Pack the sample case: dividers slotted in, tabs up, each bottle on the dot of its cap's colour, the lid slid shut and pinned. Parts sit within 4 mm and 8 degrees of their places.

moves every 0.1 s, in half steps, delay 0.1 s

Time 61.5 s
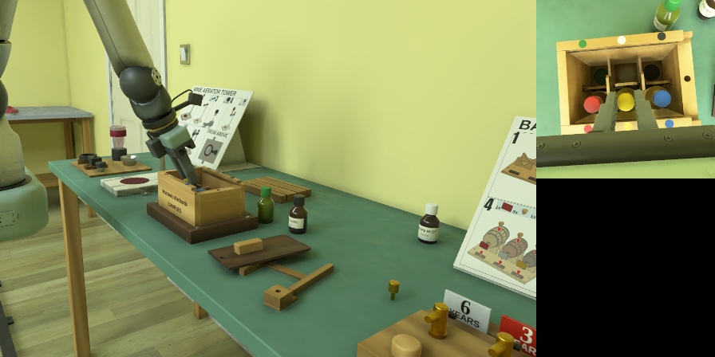C515 R460563474535589528561501420022e401429443

R500506498498500500500e505502509
Re502500502
hold
hold
R500500500500500500510
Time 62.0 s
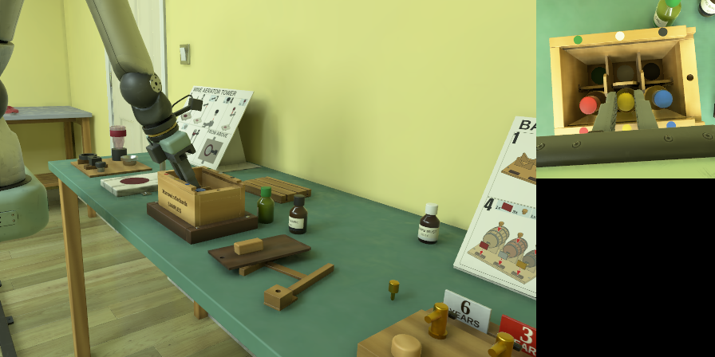C515 R460564474535590527561500420022e403430445

R500500500500500498505
hold
R500500502500500500500
R500500500
hold
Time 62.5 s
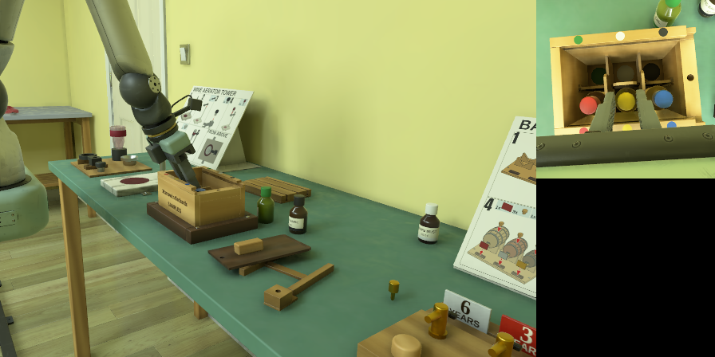C515 R460564474536589527561500420027e403430446

hold
hold
R500484500
R498468502e470490453
R498468500502500502500e473492450
R504474499502500500500e478494469
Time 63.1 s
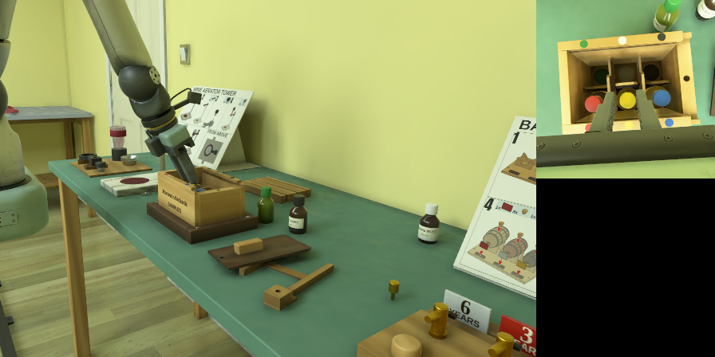C515 R460560474536589527560500420027e400429442

R506478501500500500500e478492499
R504478499e474490527
R502480502e473490531
R504480501
R528476502500504500500
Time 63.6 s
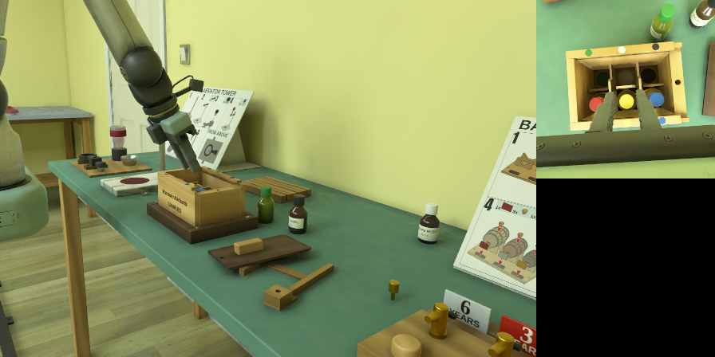C515 R461554474536589527560500420027e393426442

R562474505498506502523
R586482506497510504500
R598496508497512504500
R600510510498512502500
R596522509498510502500
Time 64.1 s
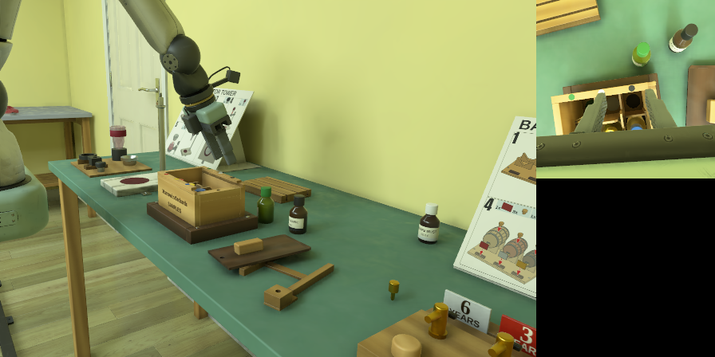C515 R481550475535591523554500416050e399428450

R580528509500508502500
R561532511500508500500
R539528508
R522522505500502500500
R510514501
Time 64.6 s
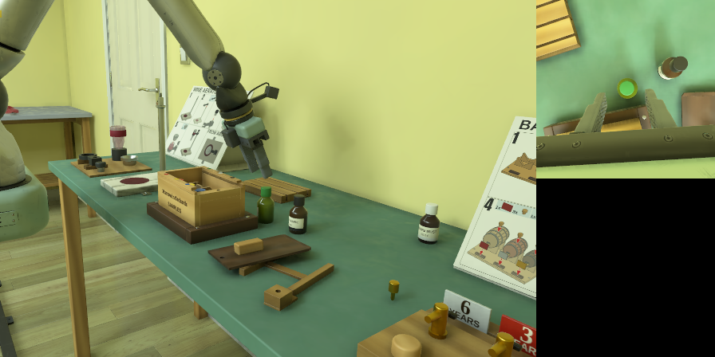C515 R498558478536591520549500413050e416437456

hold
hold
hold
hold
R504510503
R507520505
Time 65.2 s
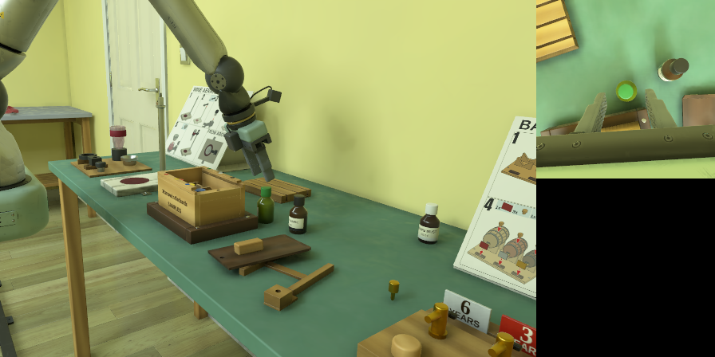C515 R499559478536591520548500412050e418439456

R511526508
R511526508
R509522505
R506516501
hold
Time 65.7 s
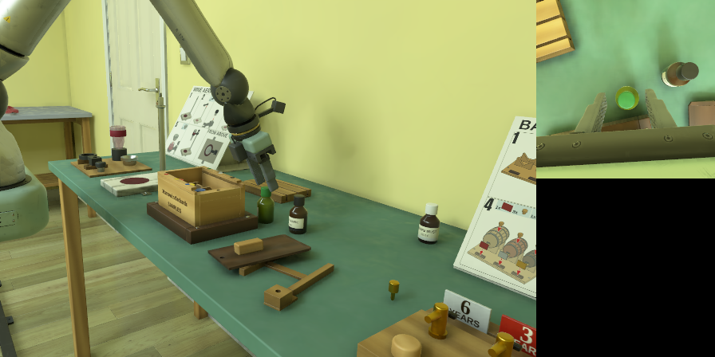C515 R502565480535591520548500413050e424443457

R500502500
hold
R500500500500500500460
R500500500500500500460
R500500500500500500470
